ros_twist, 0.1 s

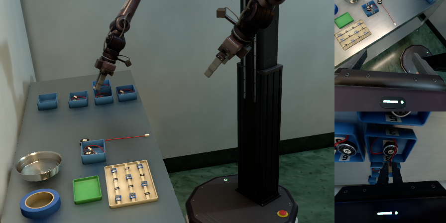R 452 -410 66, 51 -9 -86, 24 97 4, 9. L 393 298 316, 26 -56 -79, -91 -42 1, 110. Base. Camera 1286 1303 792, -52 -75 -42, -80 59 -7

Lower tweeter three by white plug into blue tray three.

right_twist: {linear: {x: -0.074, y: -0.011, z: -0.093}, angular: {x: 0.41, y: 0.39, z: -1.03}}
right_gripper: {position: 0.000}
left_twist: {linear: {x: 0.000, y: 0.000, z: 0.000}, angular: {x: 0.00, y: 0.00, z: 0.00}}
left_gripper: {position: 0.110}
cmd_vel: {linear: {x: 0.000, y: 0.000}, angular: {z: 0.00}}
